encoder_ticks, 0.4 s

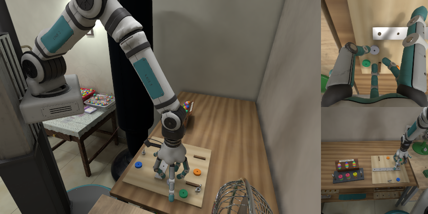R joints 46 47 103 0 31 -37, 421 -380 64, 0 0 -100, 98 -17 0, 44, tips 0 -30 147, 107 -35 135, 17 24 147, -18 24 147, -111 -36 131. Torso joints 744. Camera 169 -811 612, 38 80 -46, 90 -43 1
2577,2581,3216,2048,2396,1632,44,0,-30,147,107,-35,135,17,24,147,-18,24,147,-111,-36,131,744

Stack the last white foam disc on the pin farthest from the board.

2576,2611,3205,2048,2377,1633,41,0,-28,147,113,-36,129,16,22,147,-17,22,147,-113,-37,129,744
